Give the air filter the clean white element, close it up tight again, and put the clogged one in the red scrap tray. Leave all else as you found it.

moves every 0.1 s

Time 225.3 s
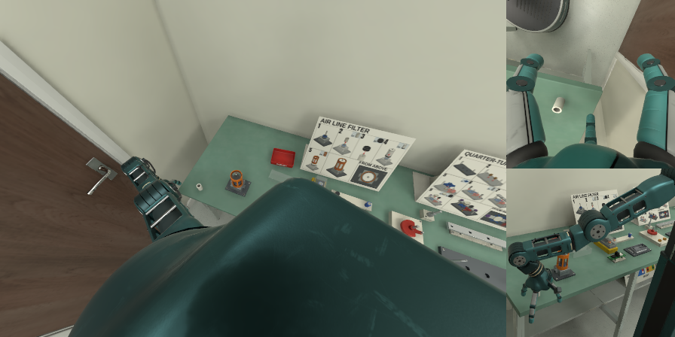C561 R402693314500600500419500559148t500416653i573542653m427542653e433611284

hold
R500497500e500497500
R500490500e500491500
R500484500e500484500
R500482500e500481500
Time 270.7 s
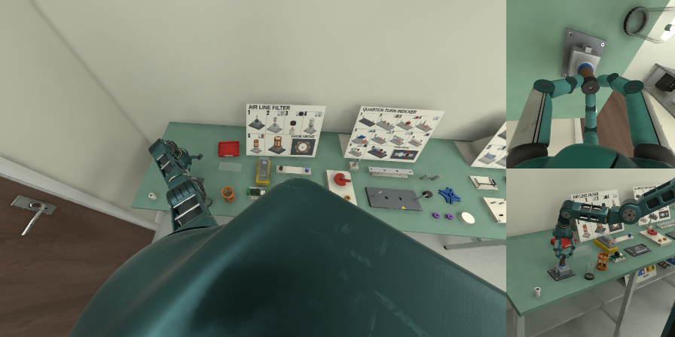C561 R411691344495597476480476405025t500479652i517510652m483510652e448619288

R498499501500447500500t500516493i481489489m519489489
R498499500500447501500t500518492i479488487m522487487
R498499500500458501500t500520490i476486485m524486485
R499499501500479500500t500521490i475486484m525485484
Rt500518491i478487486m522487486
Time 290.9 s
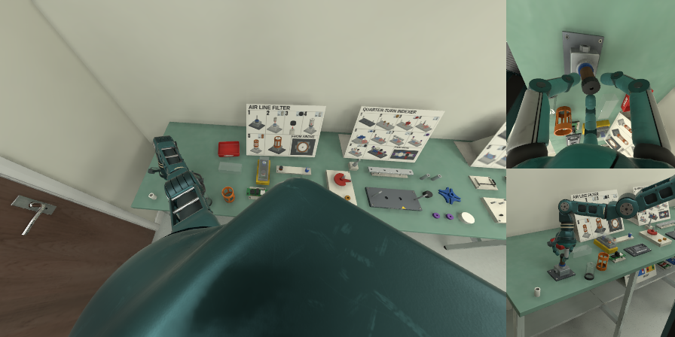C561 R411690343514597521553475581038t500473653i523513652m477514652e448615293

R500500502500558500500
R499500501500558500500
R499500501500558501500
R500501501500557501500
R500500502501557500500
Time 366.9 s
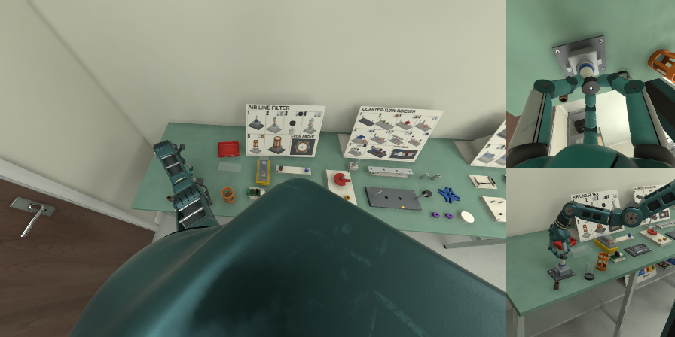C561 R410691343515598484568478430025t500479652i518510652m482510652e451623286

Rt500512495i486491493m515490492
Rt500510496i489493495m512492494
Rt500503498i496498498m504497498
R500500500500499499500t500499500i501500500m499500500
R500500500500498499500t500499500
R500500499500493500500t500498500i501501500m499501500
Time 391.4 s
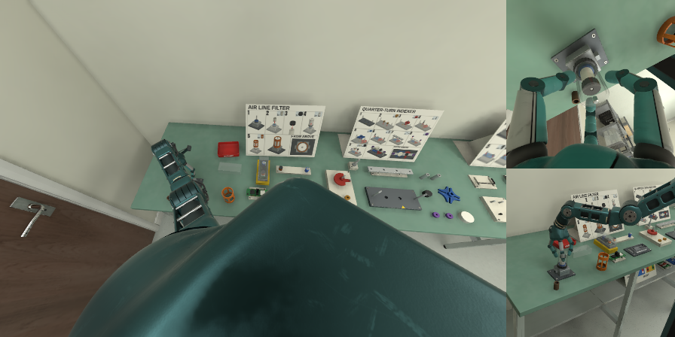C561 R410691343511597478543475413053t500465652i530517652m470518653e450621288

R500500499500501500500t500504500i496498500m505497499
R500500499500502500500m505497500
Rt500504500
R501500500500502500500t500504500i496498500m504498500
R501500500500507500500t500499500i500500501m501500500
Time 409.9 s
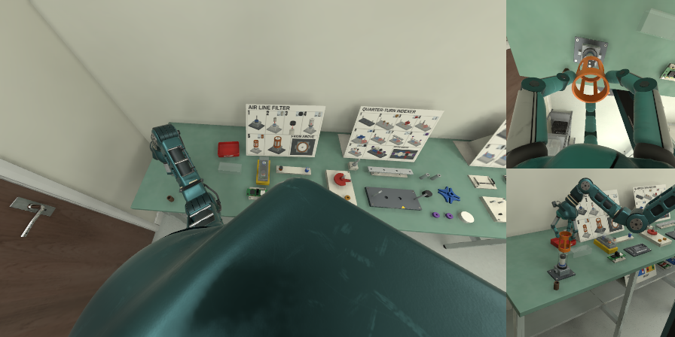C561 R411663343500600500591499458052t500465652i530517652m471517652e459629283

hold
hold
R501508500
R501516500
R501524500
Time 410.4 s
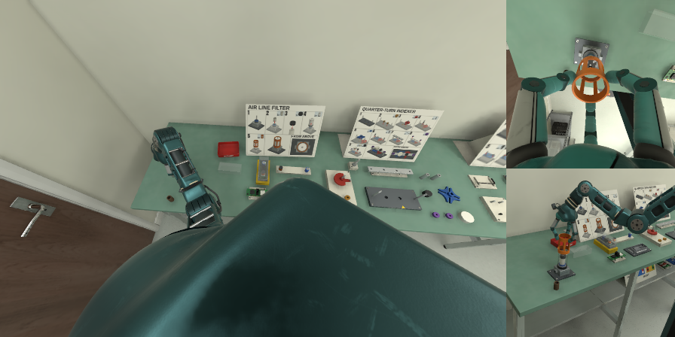C561 R411667343500600500591500458052t500465652i530517652m471517652e459630282

R501528500
R500531500
R500531500
R500528499
R500522499
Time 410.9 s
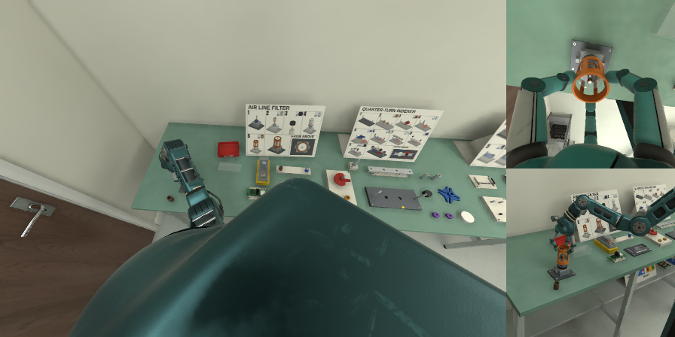C561 R411682343500600500591500458052t500465652i530517652m471517652e461632279

R500515500
R500512500
R500510500
R501509500
R501506500
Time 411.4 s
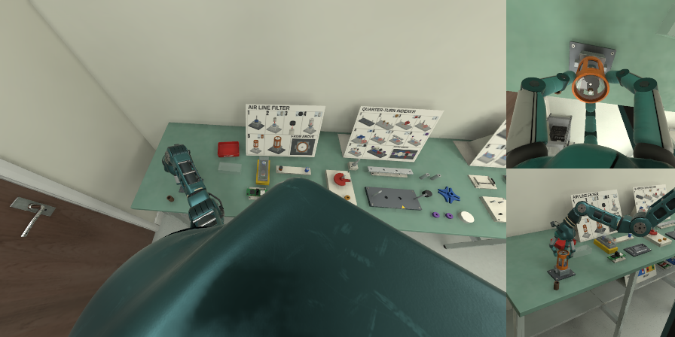C561 R411688343500600500591500458052t500465652i530517652m471517652e461632279

R501504500
R501501501
R501498501
R501497501
hold
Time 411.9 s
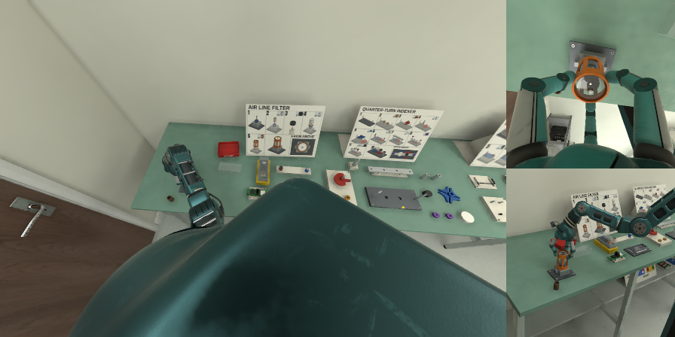C561 R411688343500600500591500458052t500465652i530517652m471517652e461633278

hold
Rt500508498i490494497m510494497
R501498501500499500500t500501500i499500500m500500501
Rt500499500i501500500m499500500
R500498500500499500500t500499500i501501500m499501500
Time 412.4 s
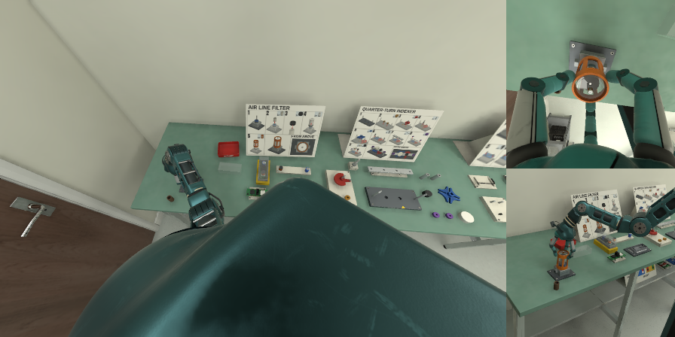C561 R411688343500600500591500459055t500464653i531518653m469518653e461632279

R500498500500499500500t500498499i502501499m499501499
R500496500500499500500t500498499m498501499
R500484500t500494500i505503500m494504499
R499471499500499500500m495503500
R492469493500494500500
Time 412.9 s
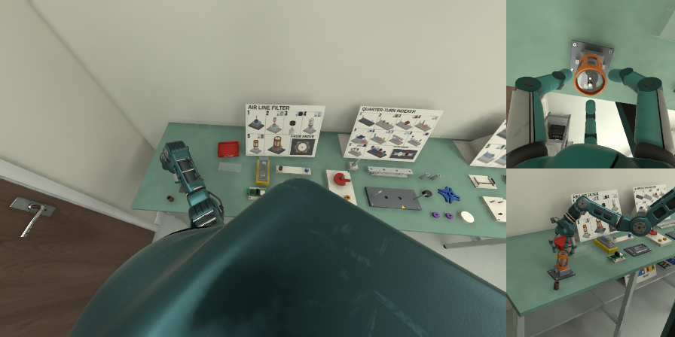C561 R411681343500600500592500460066t500458652i535520652m464521652e461632279

R483476485500488500500i502501500
R472488476500481500500
R465497469499476499500
R462503466499474499500
R463506468500475500500
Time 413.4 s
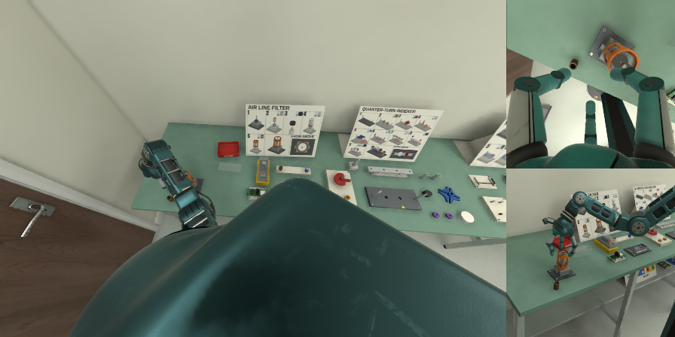C561 R398675332500600500599500490069t500457653i537521652m463521652e453630278

R472518475500481501500
R482531484499487501500
R492540492
R497542498500498500500
R500542500
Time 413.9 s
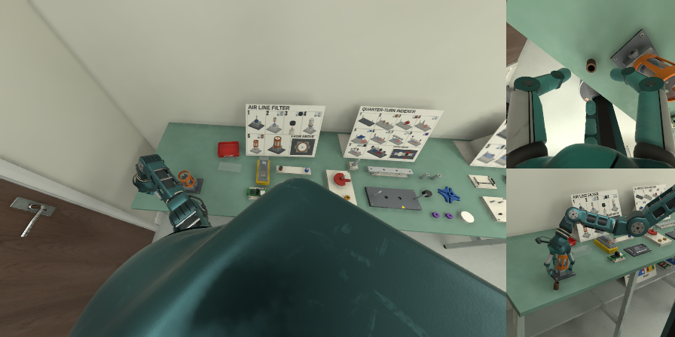C561 R387689322500600500599500515069t500457653i537521652m463521652e449628277

R500537501
R500523500
R500508500
hold
hold
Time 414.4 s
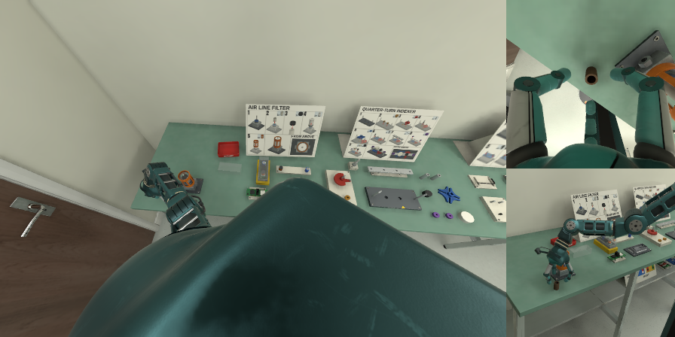C561 R387702323500600500599500516069t500457653i537521652m463521652e448626278

R502507500t500503500i498499500m502499500
R502515500t500508500i493496500m507496500
R501520500t500512500i490494500m510494500
R500519500500500501500t500505500i497498500m503498500
R500512500t500505499i494496499m506496499
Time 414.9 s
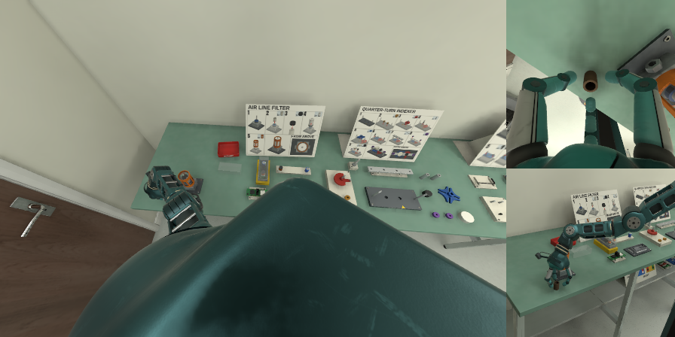C561 R388709322500600500599500516051t500467653i530517652m470517652e446623281

Rt500502500i499499500m502499500
Rt500503500i496498500m504498500
Rt500505499i494497499m506497499
Rt500502500i499499500m501499500
Rt500504501i497498501m503498501
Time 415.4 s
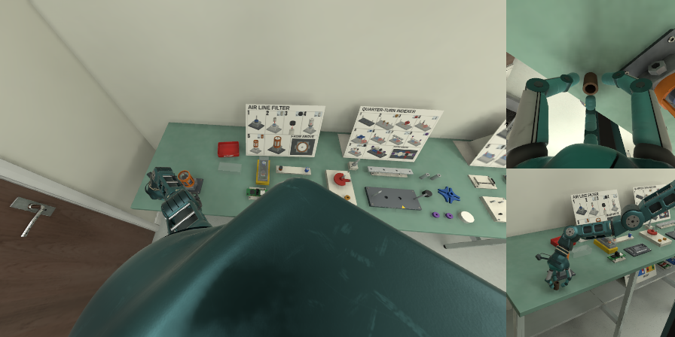C561 R388710322499600500599501515040t500472652i525514652m476514652e445623282

Rt500503501i497499501m503498501
Rt500505500
Rt500506500i495497500m505497500
Rt500505500m505497500
Rt500505500i495497500m505497500
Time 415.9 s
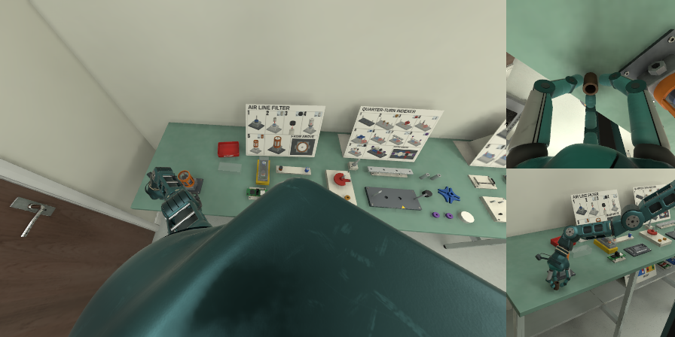C561 R388710322499600500599501515029t500478653i521512653m480512653e445623282

Rt500506500i495497500m505497500
Rt500505500i495497500m505497500
Rt500502498i497498498m503498498
Rt500505497i493496496m508496496
Rt500508495i489494493m511493493
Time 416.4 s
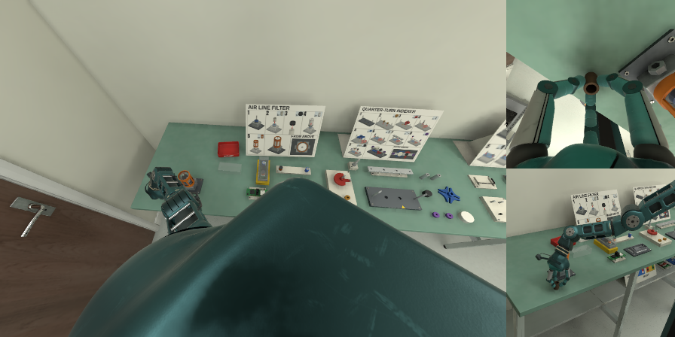C561 R388710322499600500599501516022t500482653i517510653m484509653e445623282

R500498500t500509496i489494494
R500485500
R500470500
R500461500
R501459499
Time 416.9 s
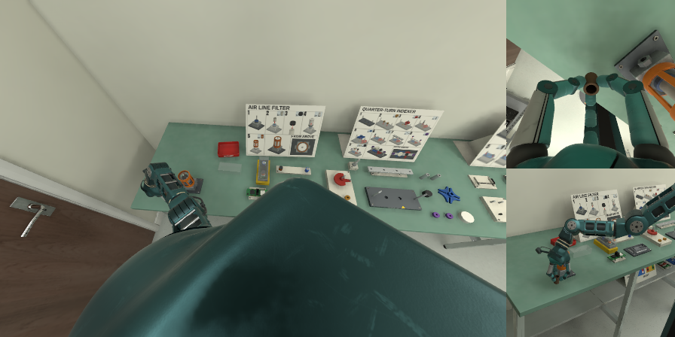C561 R388700323499600500599501516020t500483652i517510652m484509652e449628277

R500460500
R500460500
R500459501
R503461502500502499500
R515469506500507499500
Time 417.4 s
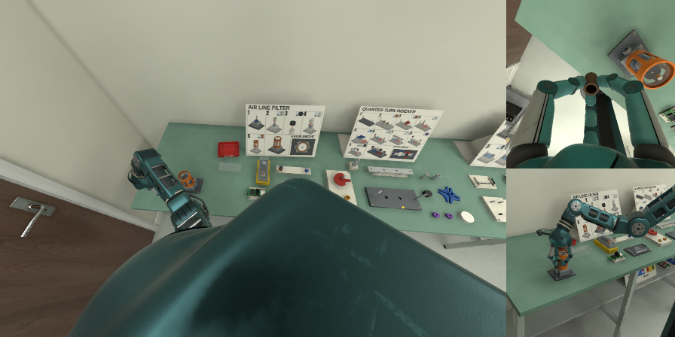C561 R388678323499600501599501514020t500483652i517510652m484509652e450629276

R528480510499512499500
R540491515499517500500
R547497519500520500500
R550500519500522500500
R551500519500523499500
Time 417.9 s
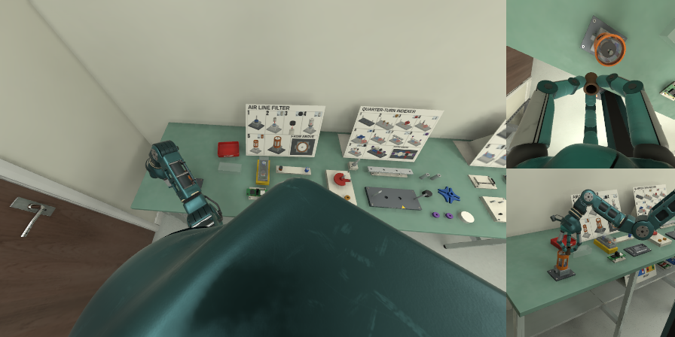C561 R409673331499600500599501483020t500483652i517510652m484509652e461635275

R550501519500523499500
R550501520500522499500
R550500520500522499500
R551500520500522500500
R551500520500523500500
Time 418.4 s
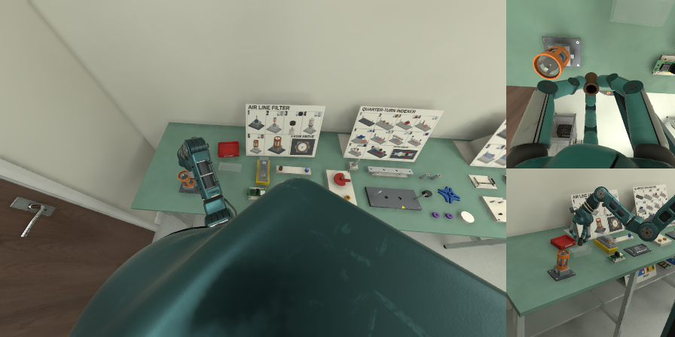C561 R436673341499600500583501445020t500483652i517510652m484509652e473639273

R551500520500523499500
R550500519500522499500
R550500519500522499500
R551500520500523499500
R550500520501522499500
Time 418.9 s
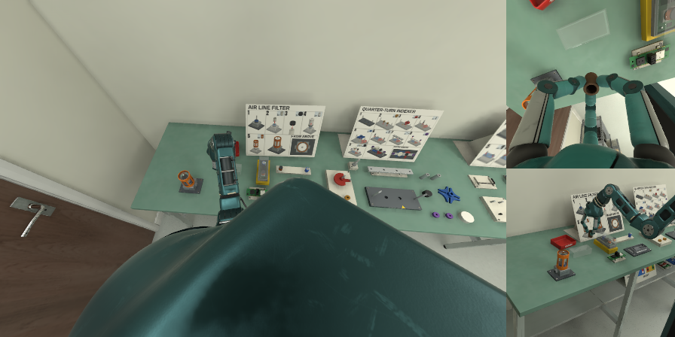C561 R460673350499600499557500418020t500483652i517510652m484509652e481639276

R546500518501520499500
R539500515500518500500
R524499509500511500500
hold
R500500500
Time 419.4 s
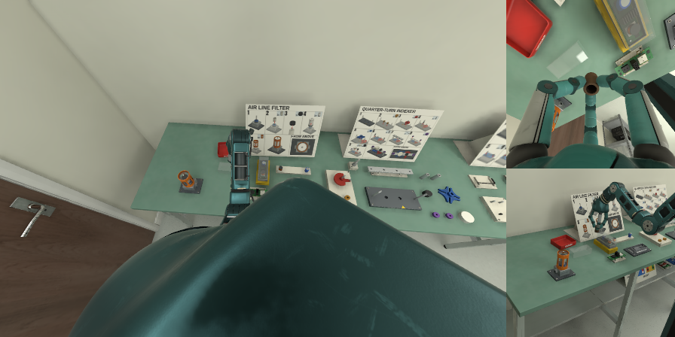C561 R479673357499600500531500405020t500483652i517510652m484509652e486637278

hold
B500500500
B506500500
B518500500
B532500496
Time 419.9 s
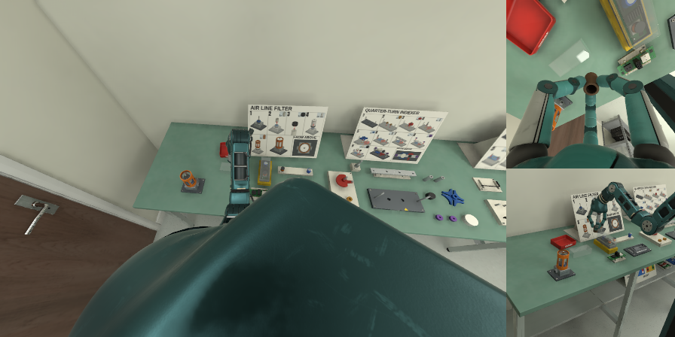C561 R478672358499600500531501405020t500483652i517510652m484509652e484637280

R495502503500500499500 B544499489
B553498488
B560498489
B564498491
B564498493
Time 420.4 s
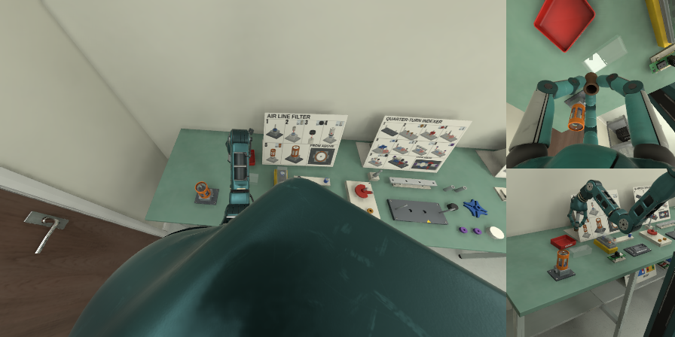C561 R479673358500600500531500405020t500483652i517510652m484509652e486637278

B561498494
B556498496
B548498497
B537498499
B524498501
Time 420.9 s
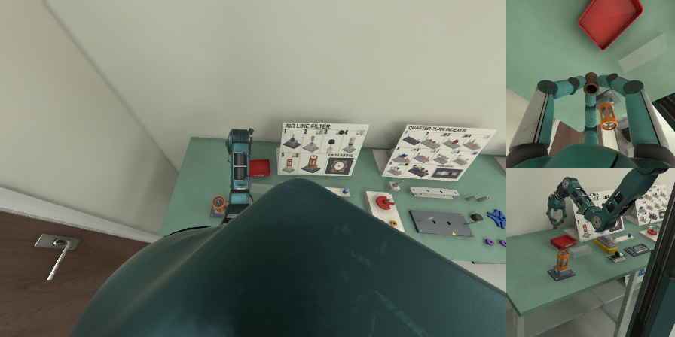C561 R480673357500600500531500405020t500483652i517510652m484509652e487637277

R504498497 B511498502
hold
hold
hold
hold
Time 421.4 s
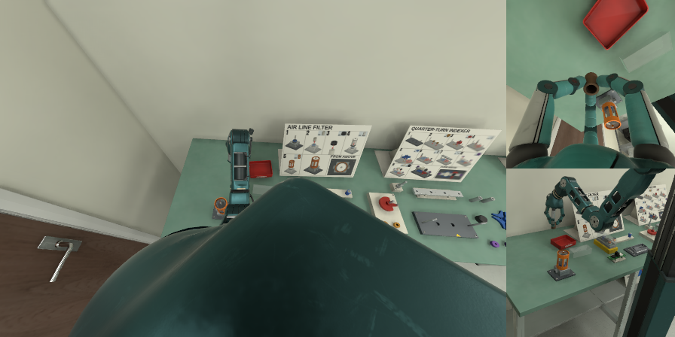C561 R479673358500600500531500405020t500483652i517510652m484509652e485637279

hold
hold
hold
hold
R516499505 B500500500
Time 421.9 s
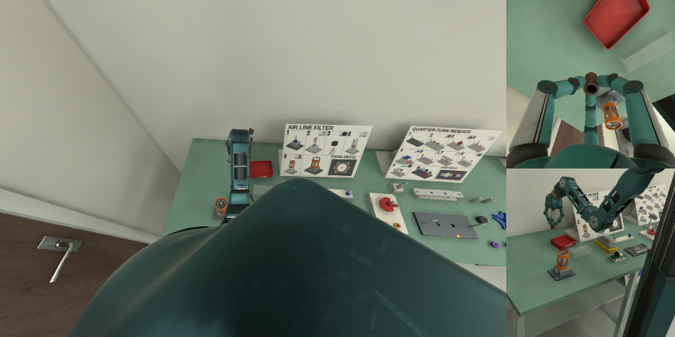C561 R479673358500600500531500405020t500483652i517510652m484509652e486637278

R531500512
R541501517
R542503517
R537512515
R528523510
